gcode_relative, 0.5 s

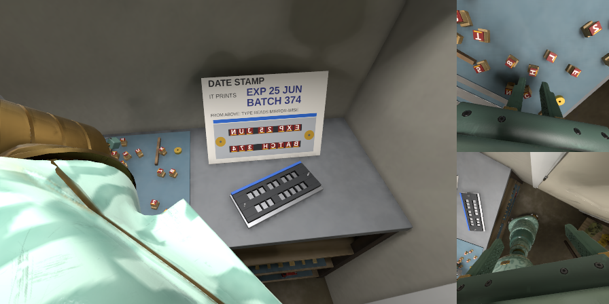R 428 -242 533, 2 0 -100, 0 -100 0, 110. L 58 558 89, -1 0 -100, -29 -96 1, 26. Base. Head 46 51. Camera 85 55 669, 44 45 -77, 72 -70 0

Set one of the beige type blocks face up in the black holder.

T2 G91 G1 X5.9 Y-0.4 Z-19.5
